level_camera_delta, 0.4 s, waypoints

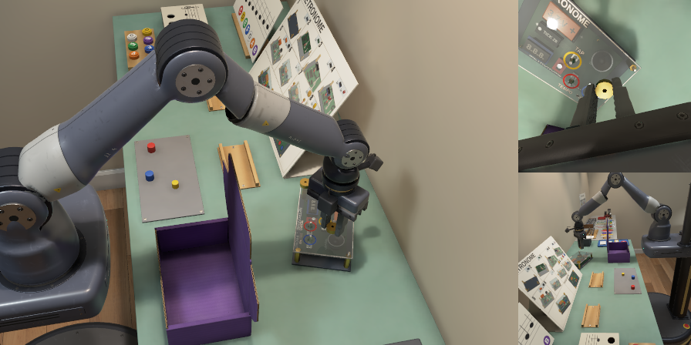R 174 953 785, 1 100 -1, 77 -2 -64, 23. Base. Camera 1054, 2 71 70, 100 -3 0

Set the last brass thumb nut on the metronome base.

R534506463500494500477 B500500500
